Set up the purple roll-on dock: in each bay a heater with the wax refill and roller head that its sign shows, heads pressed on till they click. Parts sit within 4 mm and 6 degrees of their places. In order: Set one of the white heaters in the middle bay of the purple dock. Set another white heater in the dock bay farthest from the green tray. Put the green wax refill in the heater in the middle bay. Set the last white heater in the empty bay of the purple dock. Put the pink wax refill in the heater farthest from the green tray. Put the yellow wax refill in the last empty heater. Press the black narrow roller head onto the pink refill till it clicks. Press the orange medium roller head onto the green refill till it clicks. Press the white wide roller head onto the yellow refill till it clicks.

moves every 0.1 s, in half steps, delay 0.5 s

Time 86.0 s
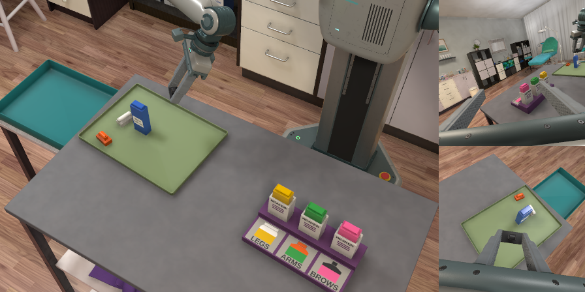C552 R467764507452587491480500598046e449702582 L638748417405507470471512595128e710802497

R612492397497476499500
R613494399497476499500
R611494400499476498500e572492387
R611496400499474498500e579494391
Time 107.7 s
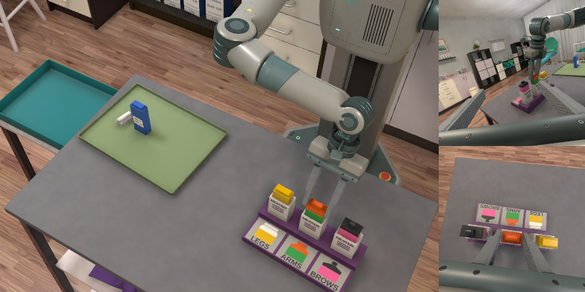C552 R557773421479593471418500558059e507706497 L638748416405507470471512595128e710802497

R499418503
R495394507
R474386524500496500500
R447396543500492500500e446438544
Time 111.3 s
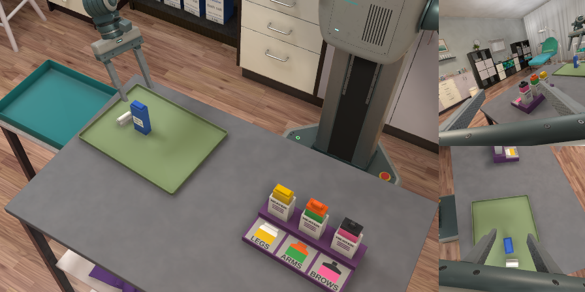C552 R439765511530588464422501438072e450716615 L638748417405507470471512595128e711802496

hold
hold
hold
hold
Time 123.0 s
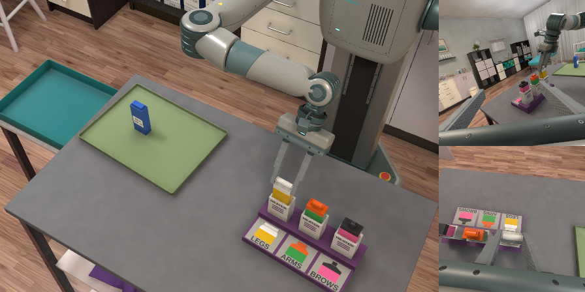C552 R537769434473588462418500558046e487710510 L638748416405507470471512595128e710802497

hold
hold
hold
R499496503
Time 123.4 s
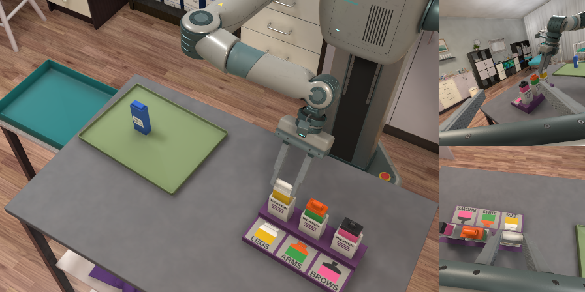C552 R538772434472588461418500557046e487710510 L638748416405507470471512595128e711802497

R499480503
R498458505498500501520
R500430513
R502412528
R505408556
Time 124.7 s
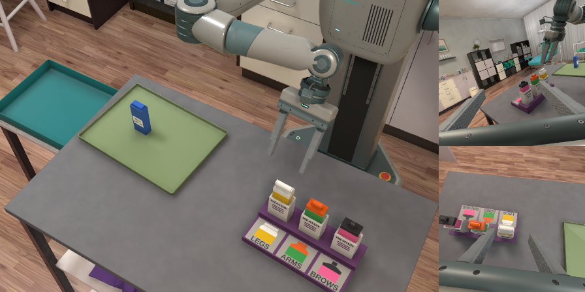C552 R539755445473588461418500557079e484701514 L638748417405507471471512595128e711802497

hold
hold
hold
hold
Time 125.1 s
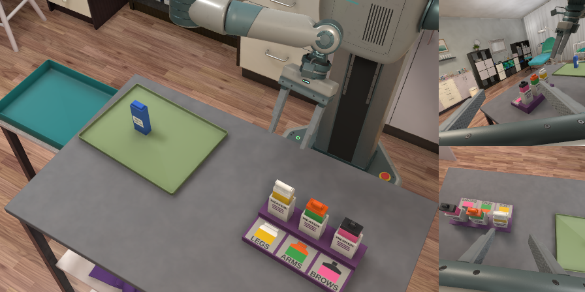C552 R540751458472588461418500557079e481693519 L638748417405507470471512595128e710802497

hold
hold
hold
hold
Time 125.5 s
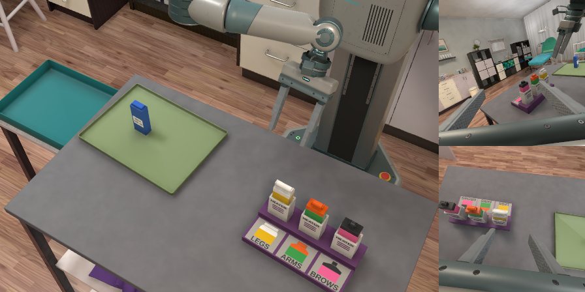C552 R540751460472588461418499557079e481692519 L638748416405507470471512595128e710802497

hold
hold
hold
hold
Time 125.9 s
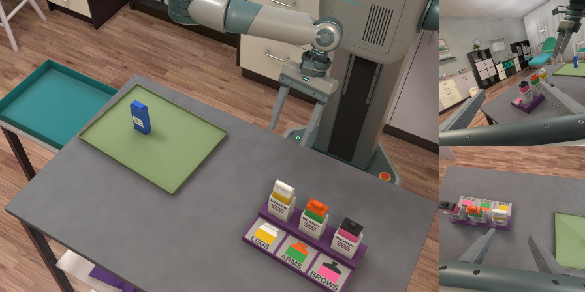C552 R540751460472588461418499557079e481692519 L638748417405507470471512595128e710802497

done
